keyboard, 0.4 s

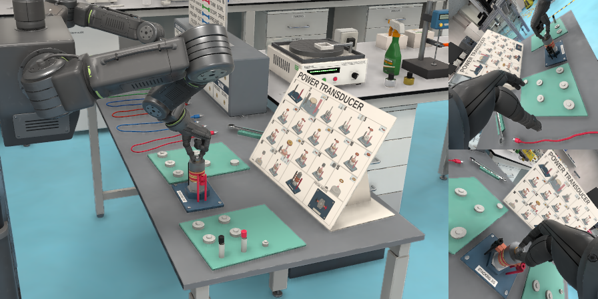R -60 632 1354, 2 100 1, 89 -3 46, 2, tips 11 29 104, 13 50 105, 6 38 53, -8 34 48, -18 34 44. L -142 569 1636, 0 100 0, -80 1 60, 76, tips 13 5 105, 20 -83 105, 5 -84 105, -8 -34 56, -17 -33 50. Base. Camera 753, 1 41 91, 100 -2 0

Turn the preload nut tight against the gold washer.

R> w1 e5 x2 ring -1 1 -1 little 0 1 -1 L> x1
